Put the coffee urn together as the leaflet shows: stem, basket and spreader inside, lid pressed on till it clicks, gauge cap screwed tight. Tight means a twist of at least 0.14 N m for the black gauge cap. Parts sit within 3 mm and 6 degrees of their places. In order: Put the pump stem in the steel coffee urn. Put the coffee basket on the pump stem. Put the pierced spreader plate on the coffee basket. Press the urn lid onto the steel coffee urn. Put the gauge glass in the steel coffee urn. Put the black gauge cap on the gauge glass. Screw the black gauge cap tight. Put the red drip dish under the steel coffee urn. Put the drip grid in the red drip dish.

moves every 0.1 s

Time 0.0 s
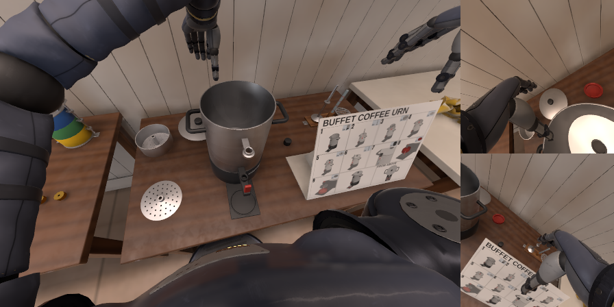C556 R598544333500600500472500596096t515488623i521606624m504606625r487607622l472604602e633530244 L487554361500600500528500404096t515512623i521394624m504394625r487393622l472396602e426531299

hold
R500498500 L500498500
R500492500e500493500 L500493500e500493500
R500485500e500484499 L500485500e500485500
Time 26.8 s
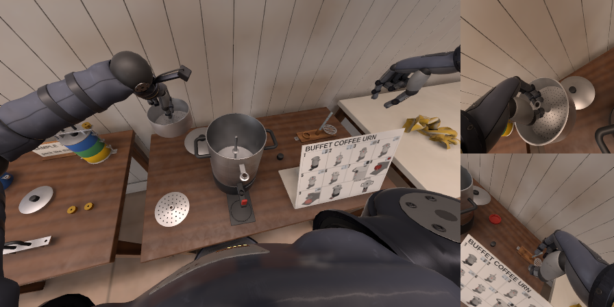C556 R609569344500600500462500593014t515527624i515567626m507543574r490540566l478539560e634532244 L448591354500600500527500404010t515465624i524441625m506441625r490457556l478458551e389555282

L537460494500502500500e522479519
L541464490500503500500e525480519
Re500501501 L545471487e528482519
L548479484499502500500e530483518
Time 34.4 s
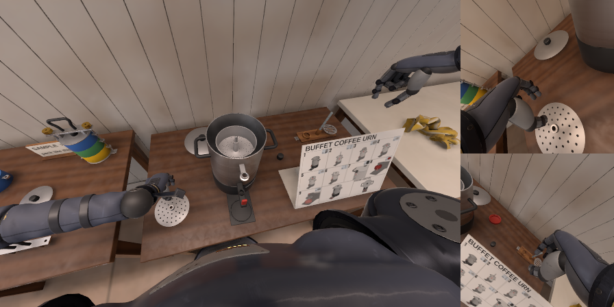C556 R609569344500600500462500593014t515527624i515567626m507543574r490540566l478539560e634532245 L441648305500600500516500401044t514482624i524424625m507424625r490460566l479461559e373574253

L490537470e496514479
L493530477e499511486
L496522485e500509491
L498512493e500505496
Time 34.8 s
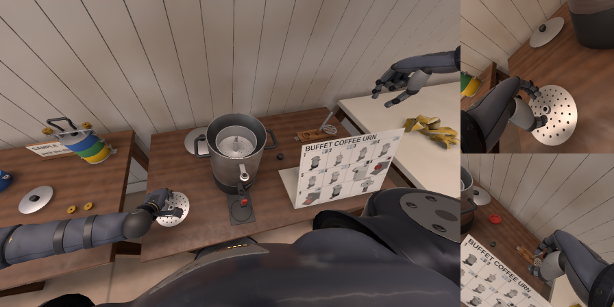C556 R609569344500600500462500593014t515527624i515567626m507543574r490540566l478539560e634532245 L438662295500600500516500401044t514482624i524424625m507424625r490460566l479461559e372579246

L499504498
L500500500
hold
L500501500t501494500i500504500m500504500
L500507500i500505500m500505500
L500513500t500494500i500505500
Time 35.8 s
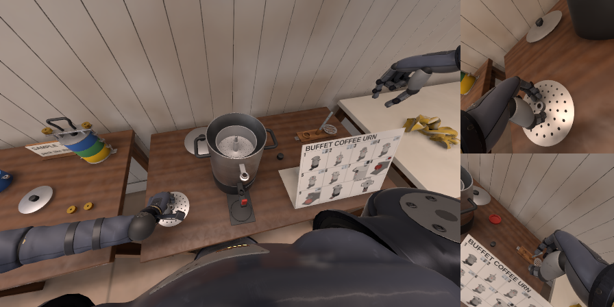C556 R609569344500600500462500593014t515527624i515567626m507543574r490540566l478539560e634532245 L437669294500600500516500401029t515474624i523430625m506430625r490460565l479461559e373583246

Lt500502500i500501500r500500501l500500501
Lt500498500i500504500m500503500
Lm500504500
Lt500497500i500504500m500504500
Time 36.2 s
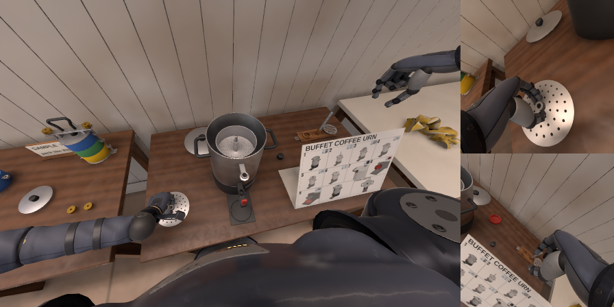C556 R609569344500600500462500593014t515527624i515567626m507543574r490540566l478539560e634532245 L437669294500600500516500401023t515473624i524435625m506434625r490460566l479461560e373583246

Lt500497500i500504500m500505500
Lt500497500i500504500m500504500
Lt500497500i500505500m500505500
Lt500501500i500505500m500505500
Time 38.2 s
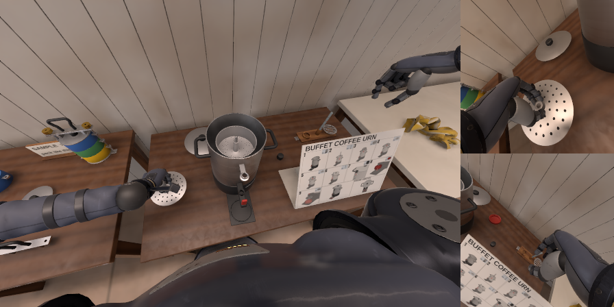C556 R609569344500600500462500593014t515527624i515567626m507543574r490540566l478539560e634532245 L437646311500600500513500401014t515468624i524439625m505439625r490459557l478458551e371571252

L499460540500503500500e502474518
L499458538500503500500
L500456537500503500500
L501455535500503500500
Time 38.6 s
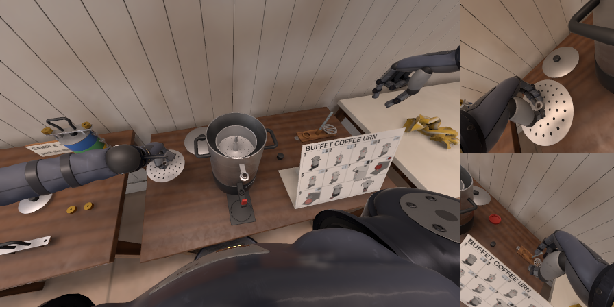C556 R609569344500600500462500593014t515527624i515567626m507543574r490540566l478539560e634532245 L437627328500600500508500400014t515468624i524439625m505439625r490458556l478458551e373560259

L502454533500503500500e505473514
L504453530500503500500e507473515
Re500498499 L507451529501503500500e509474515
L513452526501504500500e512476517
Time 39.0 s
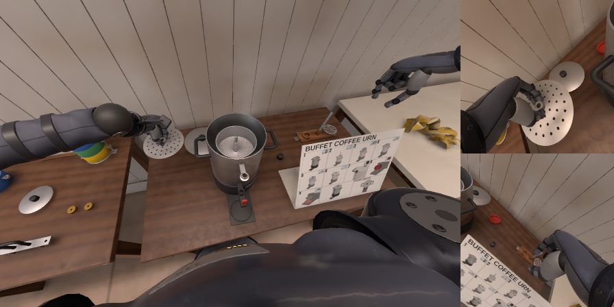C556 R609569344500600501462499593014t515527624i515567626m507543574r490540566l478539560e634532245 L438610339500600500504500400014t515468624i524439625m505439625r490458556l478458551e376549265

L519453523500505500500e515476519
L527455518500505500500
L535459513500504500500t500485495r500499500
L543466507500504500500
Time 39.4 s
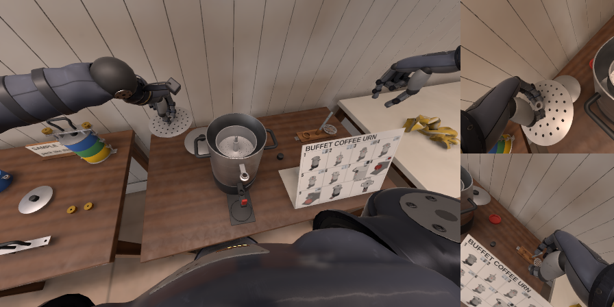C556 R609569344500600500462500593014t515527624i515567626m507543574r490540566l478539560e634532245 L452589348500600500497500400014t515468624i524440625m505439625r490458556l478458551e383539274

L549473501500505500500
L552481494500505500500e530484524
L553487490500504500500e532485523
L554491487500504500500e533489522
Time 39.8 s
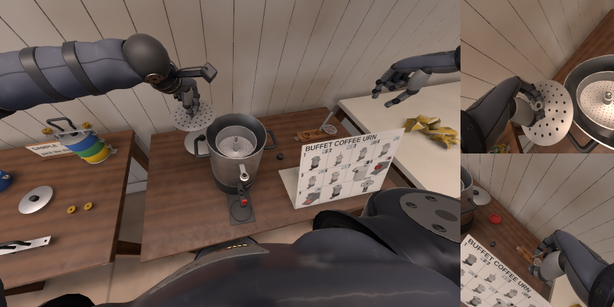C556 R609569344500600500462500593014t515527624i515567626m507543574r490540566l478539560e634532245 L474582345500600500490500400014t514468624i524440625m505439625r490457556l478458551e396533285

L554495485500504499500e535492521
L553499483500504499500
L552504482500503500500
L547514483500503500500
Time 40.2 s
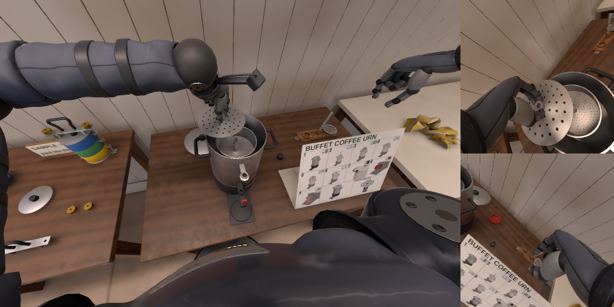C556 R609569344500600500462500593014t515527624i515567626m507543574r490540566l478539560e634532245 L497582338500600500485500401014t514468624i524440625m505439625r490457556l478458551e411530294

L540523486500503500500
L524527491500503500500
L510524496e508509505
L502514498
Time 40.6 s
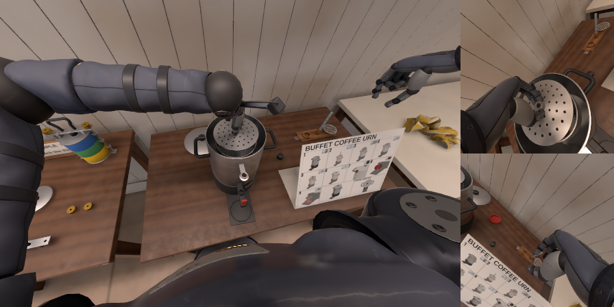C556 R609569344500600500462500593014t515527624i515567626m507543574r490540566l478539560e633532244 L505592335499600500482500402014t514468624i524440625m505439625r490457556l478458551e421534298

hold
L499500499
hold
L500501500
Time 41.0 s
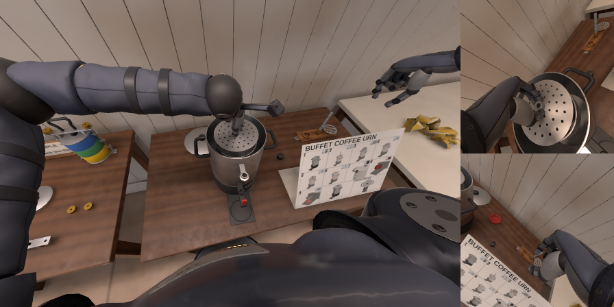C556 R609569344500600500462499593014t515527624i515567626m507543574r490540566l478539560e633532245 L506593335500600500482500402014t514468624i524440625m505439625r490457556l478458551e421535299

L500503499
L500505498
L500507499
L500508500
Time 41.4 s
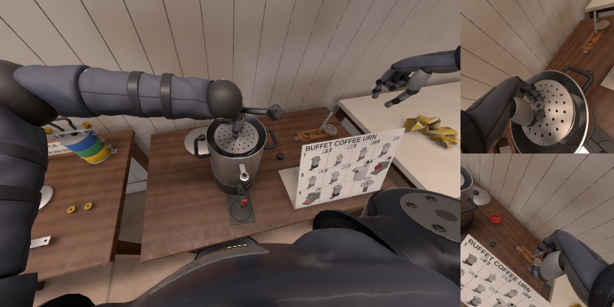C556 R609569344500600500462500593014t515527624i515567626m507543574r490540566l478539560e634532245 L506595334500600500482500402014t514468624i524440625m505439625r490457556l478458551e421536299

L500510500
L499510499t502485495m501507497
L499510499
L499510500
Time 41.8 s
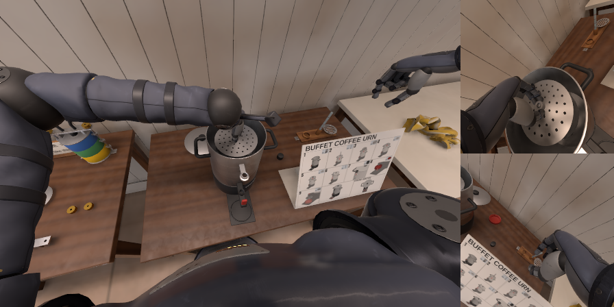C556 R609569344500600500462500593014t515527624i515567626m507543574r490540566l478539560e634532245 L506600334500600500482500402014t515468624i524440625m507439625r490457556l478458551e421539299

L500507500
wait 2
Lt502488496i498506498m499505498
Lt501496499i499502499m500502499
Lt500501500i500499500m500499500
Lt500502500i501498500m501498500
Lt500503500i500497500m500497500
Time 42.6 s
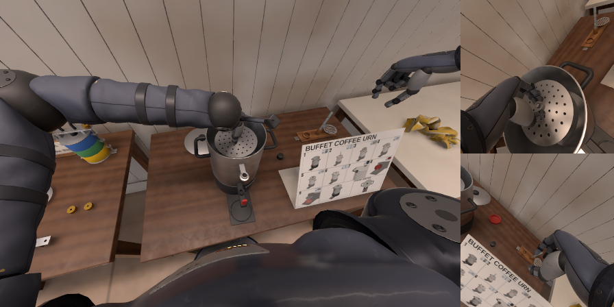C556 R609569344500600500462500593014t515527624i515567626m507543574r490540566l478539560e634532245 L506601334500600500482500402018t514470624i524438625m507437625r490457556l478458551e421540300

Lt500504500i500496500m500496500
Lt500509500i500492500m500491500r500500503l500502504
Lt501510500i500492500m500493500r500501504l500501503
Lt501509500r500502507l501502506
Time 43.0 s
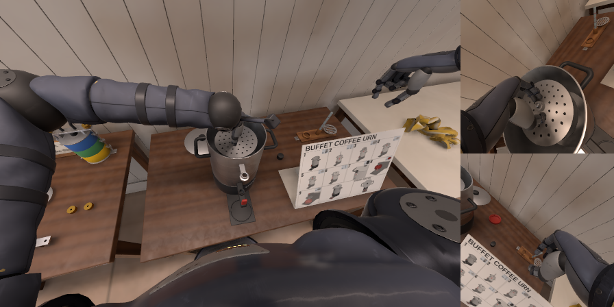C556 R609569344500600500462500593014t515527624i515567626m507543574r490540566l478539560e634532245 L506601334500600500482500402031t514476624i524432625m507430625r490457558l478460553e421540299

Lt501503500l501500503
Lt500498500r500500503l500500503
Lr500500502l500500502
Lr500500502
Li500499500r500501502l501501502
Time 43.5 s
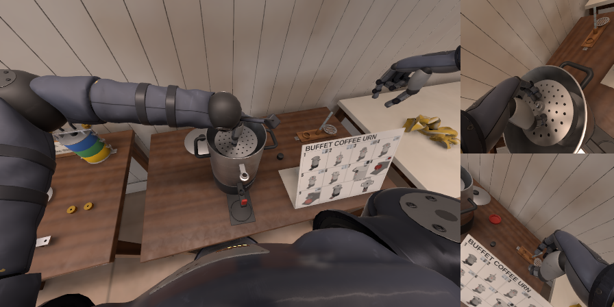C556 R609569344500600500462500593014t515527624i515567626m507543574r490540566l478539560e634532245 L506601334500600500482500402036t515479624i524428625m507428625r490459565l478461558e421540300

Lt500495500i499502500m499502500r500501500l501500501
L500498500t501490499i499504500m499505499r500500497l500500498
L500497500t501489498i499505500l501500497
L500497500t500504501i500498501m500497501r500500502l500500501
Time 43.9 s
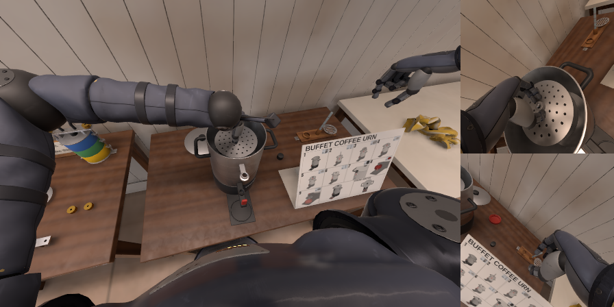C556 R609569344500600500462500593014t515527624i515567626m507543574r490540566l478539560e634532245 L506600334500600500482500402023t516470623i523432625m506432624r490460563l479461557e421539299

Lr500500502l500500502
Lr500500502
Lr500500501l500500501
L499498500
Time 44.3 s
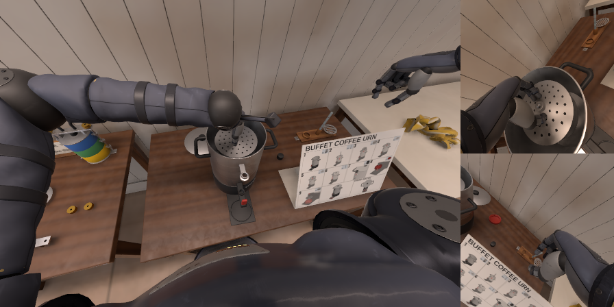C556 R609569344500600500462500593014t515527624i515567626m507543574r490540566l478539560e634532245 L506600334500600500482500402036t515478625i523428626m506428626r490460565l478461559e421539299

L499488500
L499476501t500503500i500497500m500497500
L493465507t500511500i500489500m500489500e494479494
L485460515t500512500i500489500m500489500
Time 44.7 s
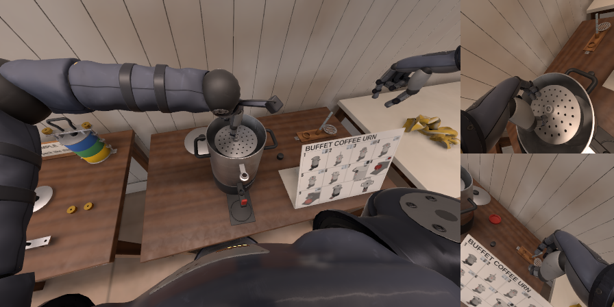C556 R609569344500600500462500593014t515527624i515567626m507543574r490540566l478539560e633532245 L504591336500600500482500402044t515482625i523424626m506423626r490460566l478461560e420534298

L475469526
L466485535
L462497540
L462505541e482509494
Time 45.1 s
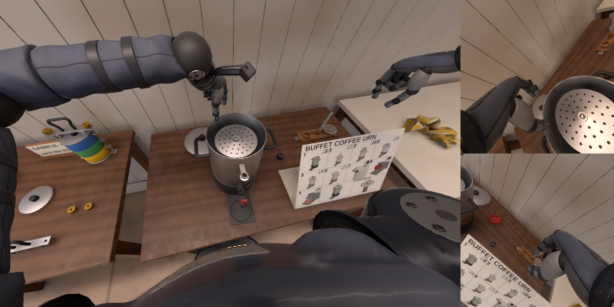C556 R609569344500600500462499593014t515527624i515567626m507543574r490540566l478539560e634532245 L492583349500600500482499402060t515491625i523416626m506416626r490460566l478461560e412533295

L464515539e486512496
L467522537
L471531534
L475538532
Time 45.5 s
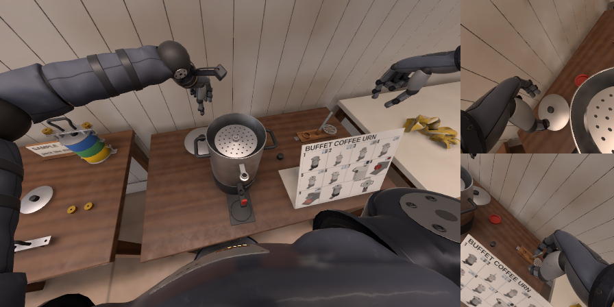C556 R609569344500600501462499593014t515527624i515567626m507543574r490540566l478539560e634532245 L476594367500600499482499402060t515491625i523416626m506416626r490460566l478461560e407540294

L477542529
L479544527e503524503
Re501503501 L480545525e505524503
L482545524e508527504
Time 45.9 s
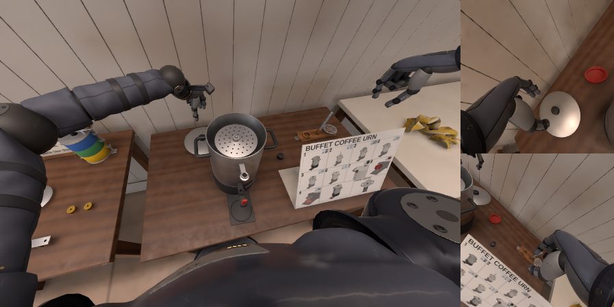C556 R609569344500600500462499593014t515527624i515567626m507543574r490540566l478539560e634533245 L467612378500600499482499402060t515491625i523416626m506416626r490460566l478461560e408551295

Re500498500 L484547523e510528503
L486551520e514530504
L490552516e516531502
L494554512e519532501
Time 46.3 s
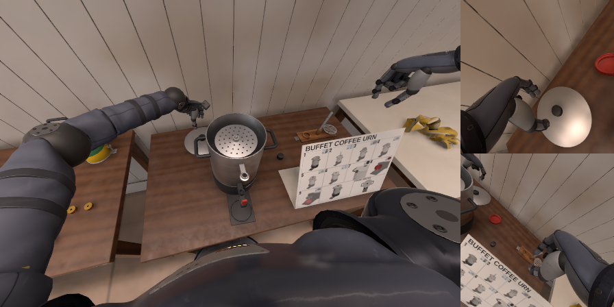C556 R609569344500600500462500593014t515527624i515567626m507543574r490540566l478539560e634532245 L462634386500600499481499402060t515491625i523416626m506416626r490460566l478461560e414564297

L498553508e521530501
L500551504
L501540502
L502528501
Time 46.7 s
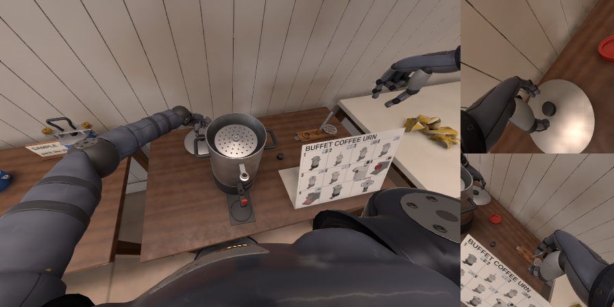C556 R609569344500600500462500593014t515527624i515567626m507543574r490540566l478539560e634532245 L461653388500600499482499402060t515491625i523416626m506416626r490460566l478461560e423576297

L501514500
hold
hold
hold
hold
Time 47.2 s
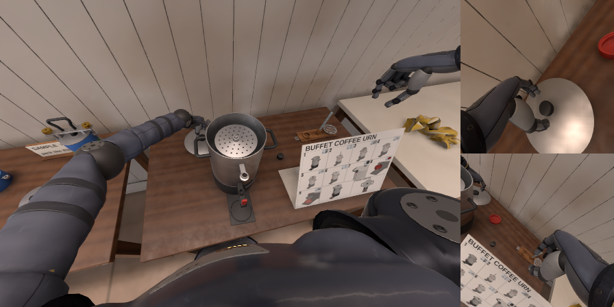C556 R609569344500600500462500593014t515527624i515567626m507543574r490540566l478539560e634532245 L461655388500600500482500402060t515491625i523416626m506416626r490460566l478461560e425578296

L500508501t500496500i500503500m500504500
L500516500m500505500
L501519499t500496500i500504500m500505500
L500515500t500496500i500504500m500504500
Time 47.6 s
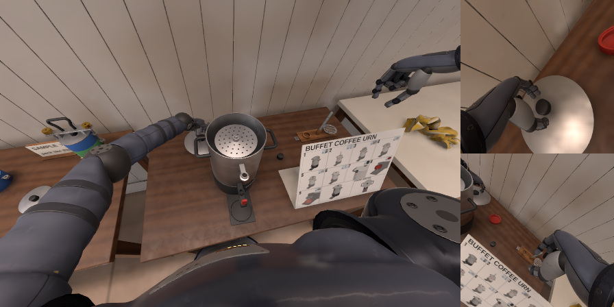C556 R609569344500600500462500593014t515527624i515567626m507543574r490540566l478539560e634532245 L461660388500600500482500402053t515488625i523419626m506421626r490460566l478461560e428581296

L500509500t500496500
Lt500494499i500503499m500504499
Lt500499500i500501500m500500499
L499500500t500497500i500504500m500504500
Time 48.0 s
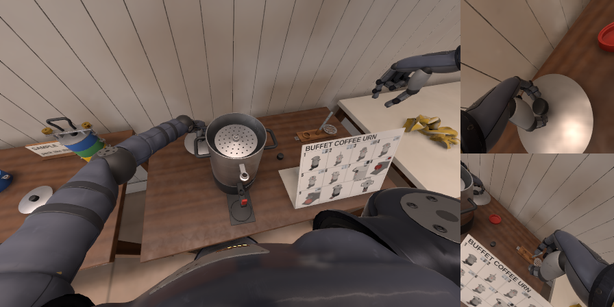C556 R609569344500600500462500593014t515527624i515567626m507543574r490540566l478539560e634532245 L461663388500600500482500402044t515483624i523423626m506424625r490460566l478461560e430583296

Lt499490500i500512500m500511500
Lt500488500i500513500
Lt500492500i500508500
Lt501493498i500502499m500501499r500500499
Lt501482495i499507497m500506497r500500497l501500497
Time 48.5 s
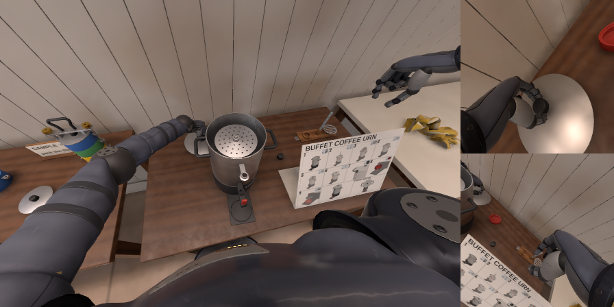C556 R609569344500600500462500593014t515527624i515567626m507543574r490540566l478539560e634532245 L461663388500600500482500402032t515478625i524431626m506431626r490460566l478461560e430583296

Lt502472491i498512496m500511495
Lt502473491i498513496m500512495r500500497
Lt502471491i498516496m500514495r500500497l501500497
Lt502472491
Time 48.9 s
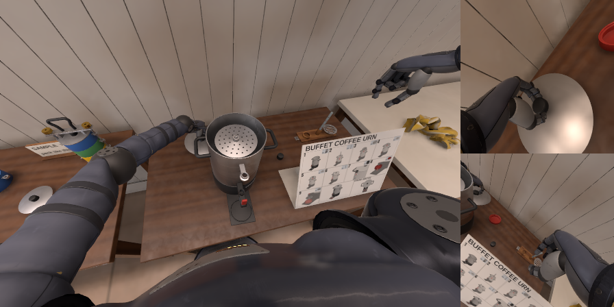C556 R609569344500600500462500593014t515527624i515567626m507543574r490540566l478539560e634532245 L461663388500600500482500402030t515476624i524431625m506431625r490460562l479461557e430583296

Lr500500497
Lr500499497l500500498
hold
L500498499
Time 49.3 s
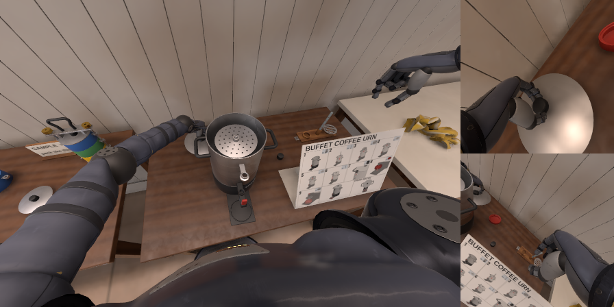C556 R609569344500600500462500593014t515527624i515567626m507543574r490540566l478539560e634532245 L461663388500600500482500402030t515476624i524432626m506432625r490459559l479461553e430583296

L500489499r500499498l500499498
L499477498
L498463496e473474502
L496454493t504471490r499499499l500499499e468468500
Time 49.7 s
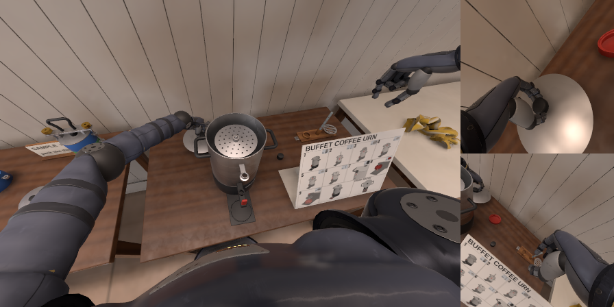C556 R609569344500600500462500593014t515527624i515567626m507543574r490540566l478539560e634532244 L461655387500600500482500402030t515476624i524432626m506432625r490459557l479460551e423577296

L496448493e470468499
L497446494e475469498
L498444497e481468498
L500444498e486470498
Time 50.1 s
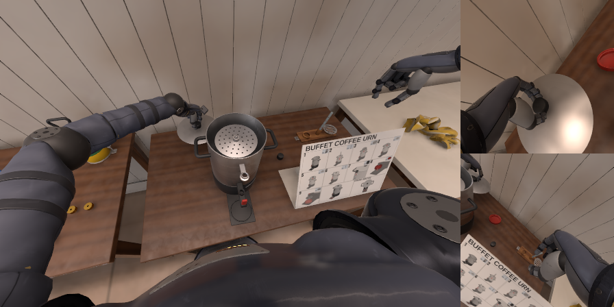C556 R609569344500600500462500593014t515527624i515567626m507543574r490540566l478539560e634532245 L459633385500600500482500402030t515476624i524431626m506431625r490458556l478459551e412564296

L503444499e492471500
L505444499e496471501
L508445499e499472501
L511446499e502472500
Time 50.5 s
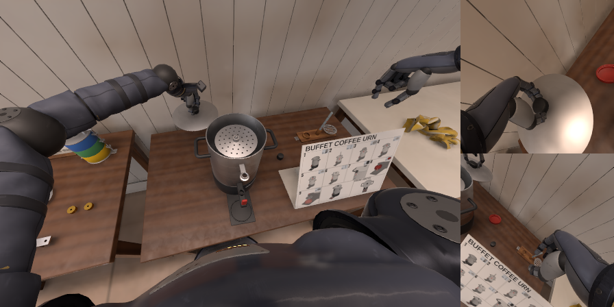C556 R609569344500600500462500593014t515527624i515567626m507543574r490540566l478539560e634532245 L461609384500600500482500402030t515476624i524431626m506431625r490458556l478459551e409552296

L514447498e506474502
L517448495e507474501
L521450490e507473500
L523455484e506475499
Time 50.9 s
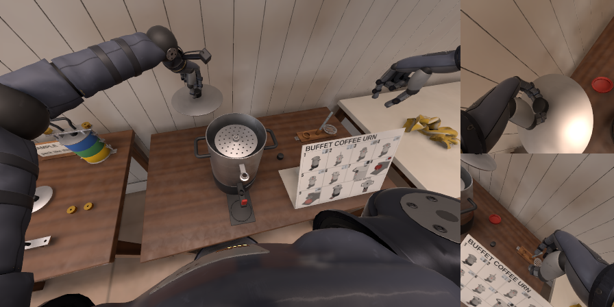C556 R609569344500600500462500593014t515527624i515567626m507543574r490540566l478539560e634532245 L468588382500600500482500402030t515476624i524431626m506431625r490458556l478459551e412541296

L527461477e505476498
L530470469e502479496
L532480463e502480496
L532488459
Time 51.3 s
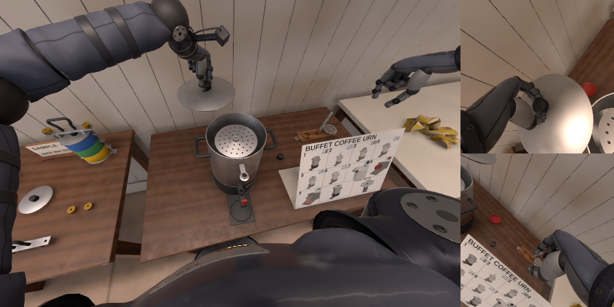C556 R609569344500600500462500593014t515527624i515567626m507543574r490540566l478539560e634532245 L479575372500600500482500402030t515476624i524431626m506431625r490458556l478459551e413531295

L532496457
L531500456
L530503455e506492500
L530504455e508490500
